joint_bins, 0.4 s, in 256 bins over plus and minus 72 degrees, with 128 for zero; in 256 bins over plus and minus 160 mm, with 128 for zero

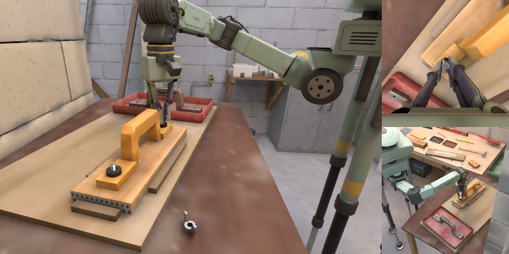R joints 7 112 -83 95 -67 95 -58, 587 352 975, 0 -1 -100, 52 85 -1, 14. Torso joints 617. Base. Camera 266 811 1169, 42 -82 -38, -88 -47 2

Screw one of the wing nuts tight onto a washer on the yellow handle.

129 128 128 129 128 127 214 1 129 128 128 128
